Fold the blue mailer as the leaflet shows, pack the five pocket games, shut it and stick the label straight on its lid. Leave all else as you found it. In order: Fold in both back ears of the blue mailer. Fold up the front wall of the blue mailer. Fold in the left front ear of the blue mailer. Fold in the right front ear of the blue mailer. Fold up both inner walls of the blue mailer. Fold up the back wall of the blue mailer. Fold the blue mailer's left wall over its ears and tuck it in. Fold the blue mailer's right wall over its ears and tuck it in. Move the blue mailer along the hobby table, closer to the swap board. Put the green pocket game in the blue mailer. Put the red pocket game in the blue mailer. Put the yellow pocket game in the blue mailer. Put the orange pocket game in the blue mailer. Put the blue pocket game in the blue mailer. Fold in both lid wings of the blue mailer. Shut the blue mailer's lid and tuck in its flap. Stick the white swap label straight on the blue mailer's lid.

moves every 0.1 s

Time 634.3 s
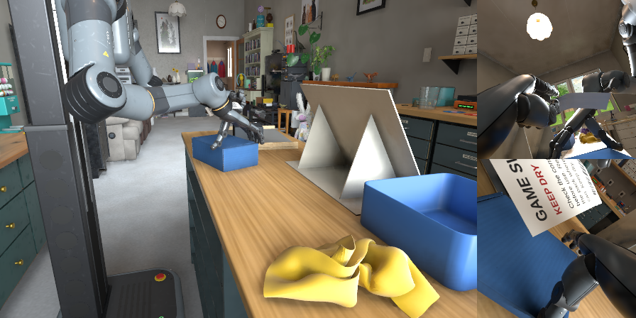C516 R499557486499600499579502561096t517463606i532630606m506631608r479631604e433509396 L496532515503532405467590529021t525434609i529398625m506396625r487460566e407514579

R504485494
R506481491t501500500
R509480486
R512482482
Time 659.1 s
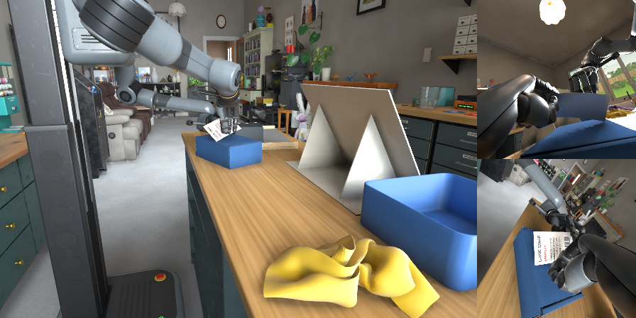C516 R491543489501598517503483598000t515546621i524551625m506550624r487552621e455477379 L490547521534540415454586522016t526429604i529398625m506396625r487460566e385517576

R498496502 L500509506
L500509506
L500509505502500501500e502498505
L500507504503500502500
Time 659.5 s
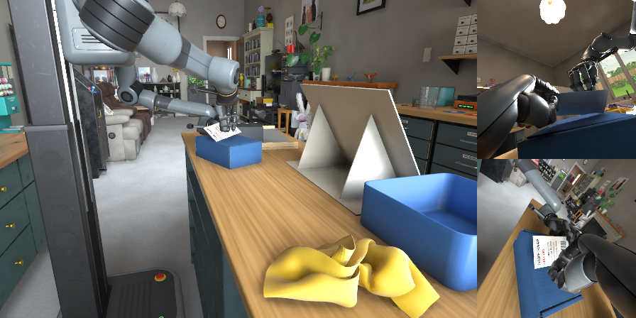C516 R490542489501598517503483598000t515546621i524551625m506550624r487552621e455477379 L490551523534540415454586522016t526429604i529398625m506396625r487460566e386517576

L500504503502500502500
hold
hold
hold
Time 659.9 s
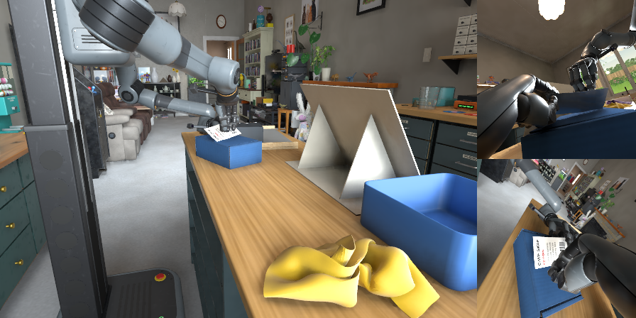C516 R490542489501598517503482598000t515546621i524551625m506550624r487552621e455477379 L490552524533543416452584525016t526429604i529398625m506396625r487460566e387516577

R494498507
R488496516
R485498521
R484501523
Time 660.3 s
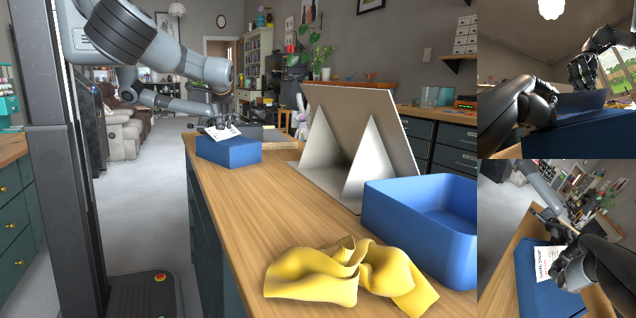C516 R485541496501598517503483598000t515546621i524551625m506550624r487552621e455482381 L490552524533543416452584525016t526429604i529398625m506396625r487460566e387516577

R485504521
R488506518
R492509512 L499500499501500500500
R495511507 L499501499502500501500
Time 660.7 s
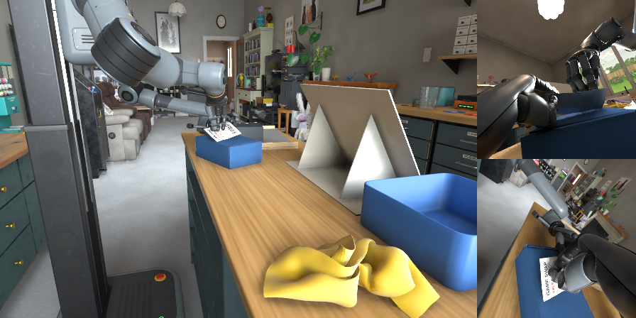C516 R481544503501598517503483598000t515546621i524551625m506550624r487552621e454491387 L490553524533544417452584526016t526429604i529398625m506396625r487460566e386516578

R497511504 L499501499503500502500
R499510502 L499501499504500502500
R499509501 L499501499504500502500
R499509501 L499501499503500502500
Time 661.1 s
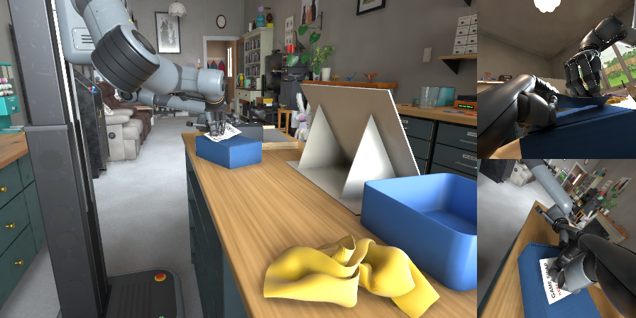C516 R480549504501598517503483598000t515546621i524551625m506550624r487552621e453493388 L489553523531550419449581530016t526429604i529398625m506396625r487460566e385515580

R500508500 L499501499503500502500
R500507500 L499501499503500501500
R500506500
R500505500
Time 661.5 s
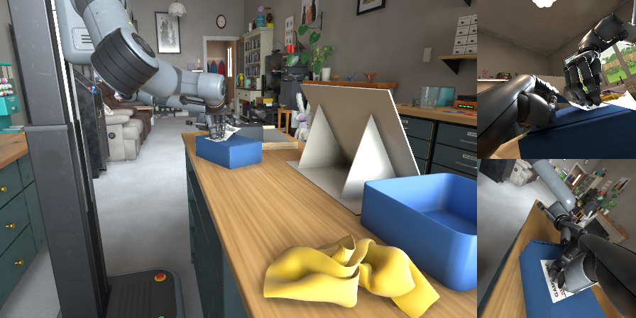C516 R480551504501598518503482598000t515546621i524551625m506550624r487552621e453494389 L489554523530553421448579532016t526429604i529398625m506396625r487460566e385514581

hold
R500505499
hold
hold
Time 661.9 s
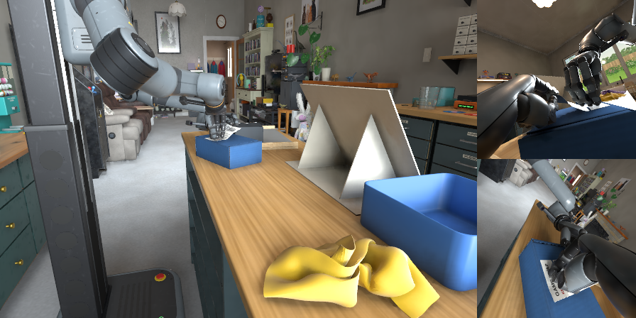C516 R480551504501598518503482598000t515546621i524551625m506550624r487552621e453494389 L489554523530553421448579532016t526429604i529398625m506396625r487460566e385514581

hold
L500502501506500504500
L501504503512500508500
L501503503514500508500i500497499
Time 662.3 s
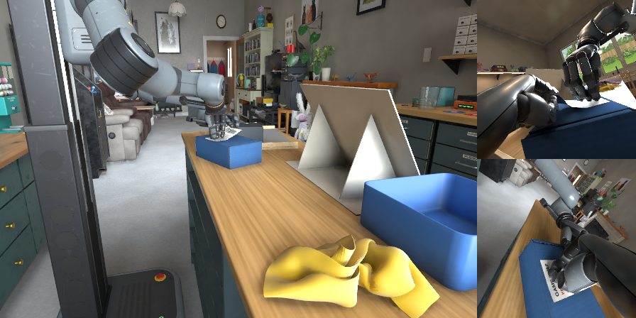C516 R480551504501598518503482598000t515546621i524551625m506550624r487552621e453494389 L489555524527561426443573539016t526429604i529398625m506396624r487460566e385511586

L501502503514499508500
L501501503515499508500i500498499
L501500503516499507500e517468534
L501499502515499507500m500501501
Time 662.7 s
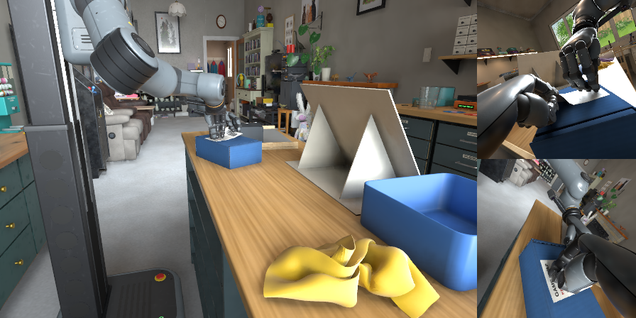C516 R480551504501598518503482598000t515546621i524551625m506550624r487552621e453494389 L489556526519581444435553554015t526428604i529399625m506395624r487460566e390501599

L501498502514498508500i500498499m500502501
L500497501514499507500e520473519
L500496500513499507500m500501500
L500495499513498508500i501495498m500500499
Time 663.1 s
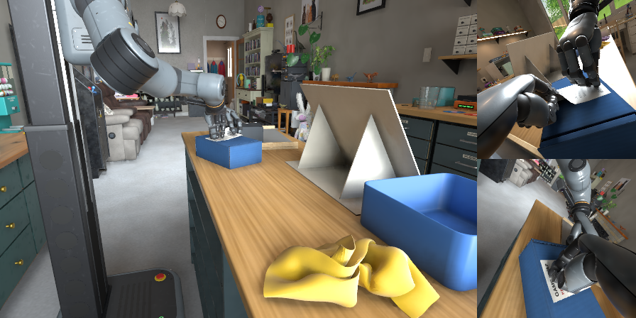C516 R480551504501598518503482598000t515546621i524551625m506550624r487552621e453495389 L489554527510592461428534561015t526429604i528400625m506396625r487460566e397490607

L501495499514498508500i501492498
L501495499514498509500i501492497m500499498
L502495498513498510500i501492497m500499499
L502494498512498509500m500500501
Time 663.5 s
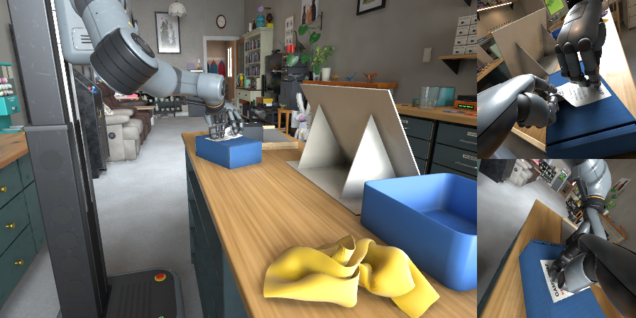C516 R480551504501598518503482598000t515546621i524551625m506550624r487552621e453495389 L489552527498598480424511563021t526429605i529390622m506395623r487460566e400494604

L502494499512498508500i500501500
L502495500511498508500i499505502m500502503
L501496500509498508500i499509503m500503503
L501498501506499506500i499508503m500505504
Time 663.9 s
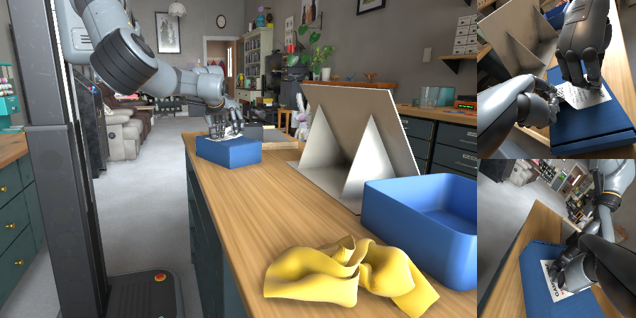C516 R480551504501598518503482598000t515547621i524551625m506550624r487552621e453495389 L489549526489599493422496562023t525432607i529391622m506394625r487460566e407495602

Lm500507502
L500503502i499508503m500508501
Li500500501m500504498
Li500498499m500500497
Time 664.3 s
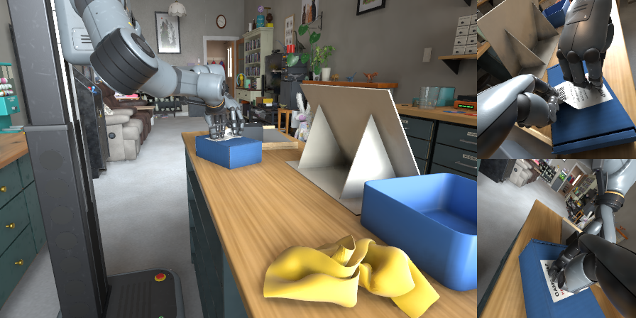C516 R480551504501598518503482598000t515546621i524551625m506550624r487552621e453495389 L489549527488599495422493562014t526429604i528400625m506397625r487460566e408494602

L498505500504500497500i500496499m500497497
L497505499508500492500i500497499m500497497
L497506498510500489500m500497498
L498506497510500488500m500498500
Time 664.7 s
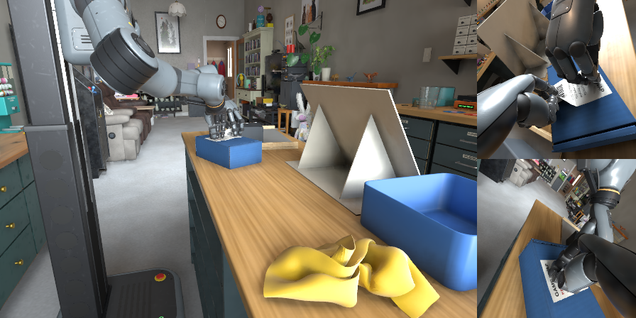C516 R480551504501598518503482598000t515546621i524551625m506550624r487552621e453495389 L489550527501600506421497561017t526429604i529396624m506394622r487460566e405497601

L498506498508500491500i500503501m500500502
L499505499505501495500i499508502m500502502
L500504500503501498500m500502502
Li499508502
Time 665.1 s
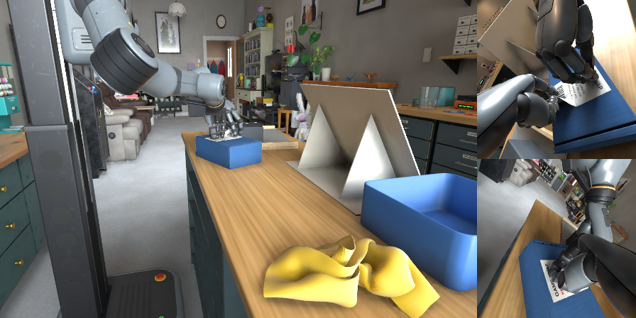C516 R480551504501598518503482598000t515547621i524551625m506550624r487552621e453495389 L489550526510599512421500561016t526429604i529398625m506395624r487460566e402500599

Li499508502
hold
Lt498507506
Lt494527518i499508502
L499505501t493533517
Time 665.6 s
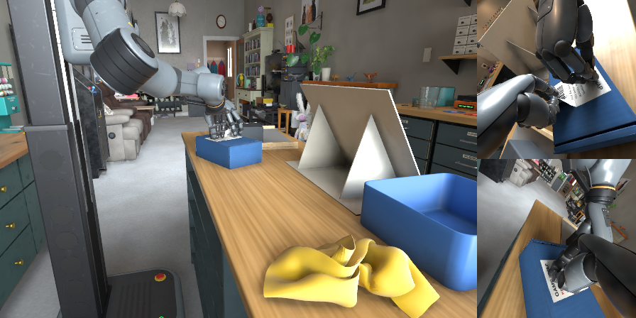C516 R480551504501598518503482598000t515547621i524551625m506550624r487552621e453495389 L489550526510599512421501561023t524437611i529399625m506395625r487460566e402500599

Lt494530511
Lt496524504
Lt496522502
Lt496526501
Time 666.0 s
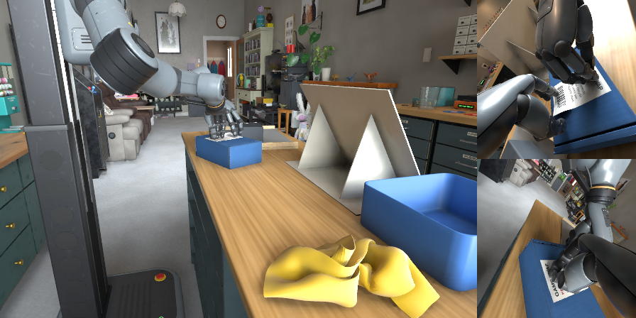C516 R480551504501598518503482598000t515547621i524551625m506550624r487552621e453495389 L489550526510599512421501561056t517469623i528400625m506395625r487460566e402500599

Lt496524500
Lt498518500i499506502
Lt499508500i499505502
Lt501496500i500503501
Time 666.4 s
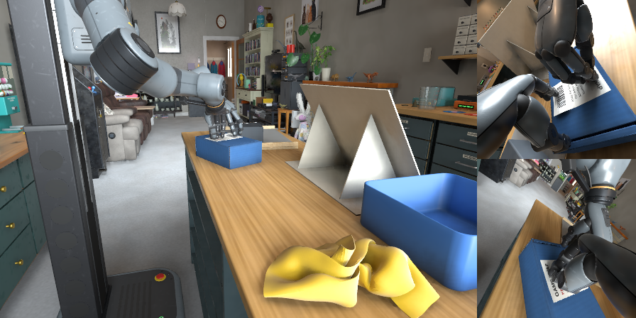C516 R480551504501598518503482598000t515547621i524551625m506550624r487552621e453495389 L489550526510599512421501561079t514493623i528400626m506395625r487460566e402500599

Lt502490501i500499500
Lt502489501i500496499
Lt501493500i501493498
R501504498 Lt501494500i501491497
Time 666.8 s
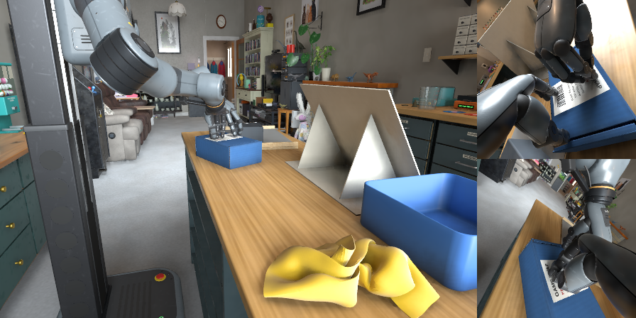C516 R480551504501598518503482598000t515546621i524551625m506550624r487552621e453495389 L488551526510599512421500561072t515484624i529397625m506395625r487460566e402500599

R502504495 Lt501492499i501490496m500501500
R506503490 Lt502491499m500502500
R510503485 Li500499499m500503500
R512503484 Li499506502m500505500
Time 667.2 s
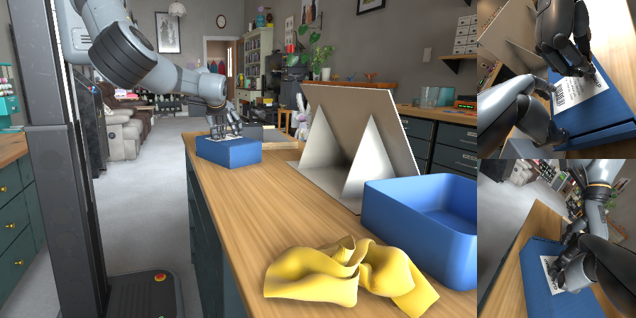C516 R481551502501598518503482598000t515547621i524551625m506550624r487552621e453491387 L488551527510599513421500561076t515483624i530388621m506394624r487460566e402500599

R513502483 Li499507503m500507501
R516501482 Li499507503m500508501
R518500481
R519499481
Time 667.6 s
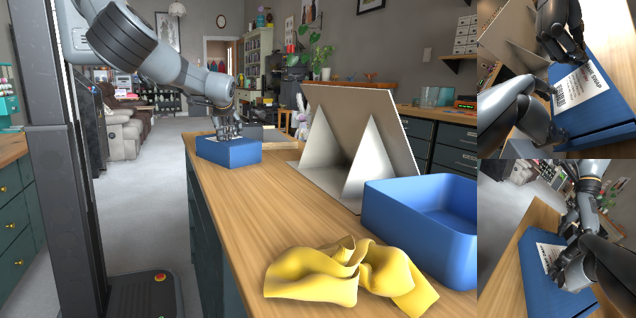C516 R488551493501598518503482598000t515547621i524551625m506550624r487552621e455484383 L488551527510599513421500561072t516484624i529394623m506397624r487460566e402500599

R519500482 Li500502501m500498501
R517501485 Li500504501m500495501
R514503488 Li499505502m500494501
R510504492 L500502500i499505502m500493500
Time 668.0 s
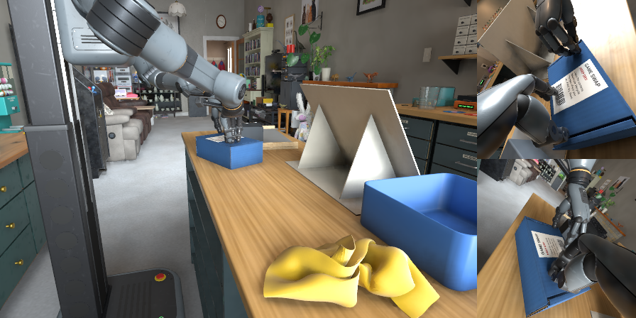C516 R495551487501598518503482598000t515547621i524551625m506550624r487552621e457478381 L488551526510599513421500561069t516481624i529397625m506394625r487460566e402500599

R505505495 L499501501i500503501m500495500
R503506497 L497501503m500499499
L495501506i500499500m500504500
L493502509t501497500i500498499m500505500
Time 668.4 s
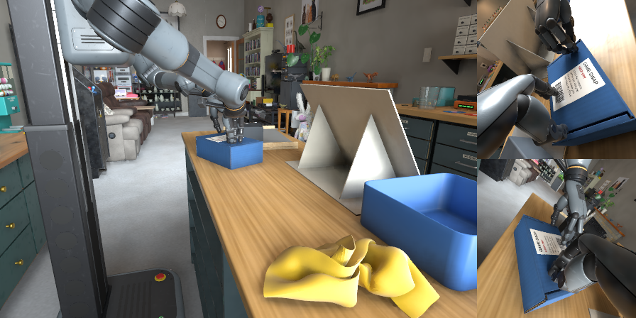C516 R496551486501598518503482598000t515547621i524551625m506550624r487552621e457478381 L487550528509599513421500561065t517476623i529398625m506392625r487460566e400499600

L492502511i500496498
L492502510t500499500i501493498
L492501506i501492497
L490502499i501494497
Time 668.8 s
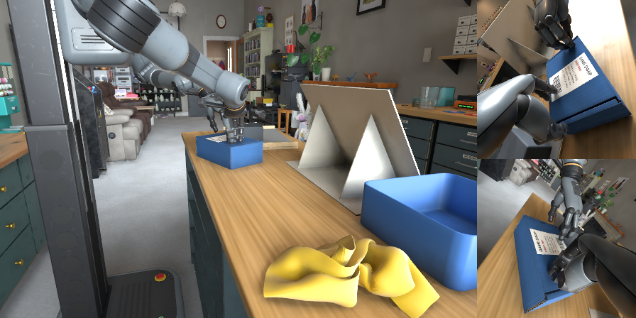C516 R496551486501598518503482598000t515547621i524551625m506550624r487552621e457478381 L483551532509599513421499561065t517474623i529391622m506395625r487460566e396496603

L487501491i500501501m500502500
L484502486i499505502
L482502484i499506503m500501500
L481502483m500498499
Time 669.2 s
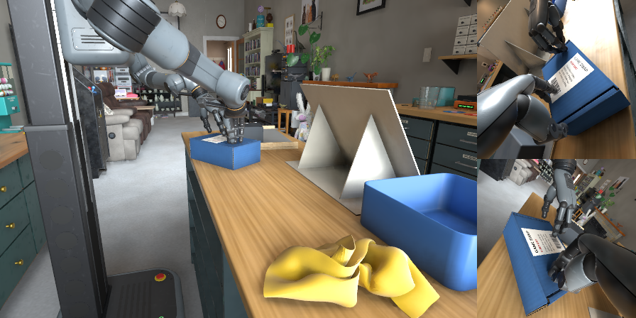C516 R496551485501598518503482598000t515547621i524550624m506550624r487552621e457477380 L476550528510599513420500560061t517474623i529393623m506401625r487460566e391498601

L481502482i499507503m500492499
L482503483i499507502m500487498
L483503484m500485498
L486503487m500496500
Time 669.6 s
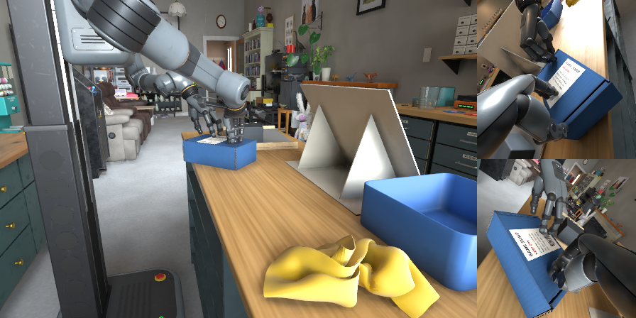C516 R496551485501598518503482598000t515547621i524550624m506550624r487552621e457477381 L469550521510599513420500560065t517474623i529399625m506389623r487460566e387501598

L490503489i499506502m500505501
L495503493m500508502
Lm500506501
Li500501500
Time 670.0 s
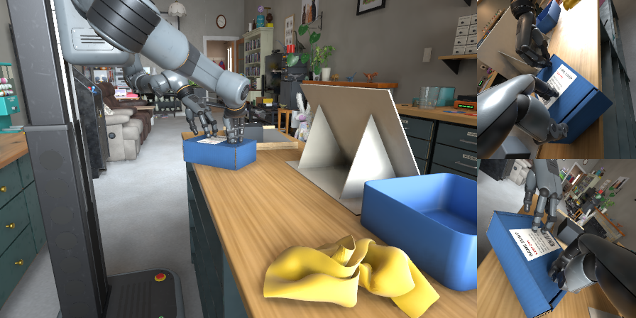C516 R496551485501598518503482598000t515547621i524550624m506550624r487552621e457477381 L466550518510599512420500560060t517474623i528401626m506395625r487460566e386503597

Li500496499
Li501492498
R499506498499502501500 L501504501i501492497
R497506496499503501500 L504503501i501493497
R496506494499504500500 L507503502i501493497m500501500
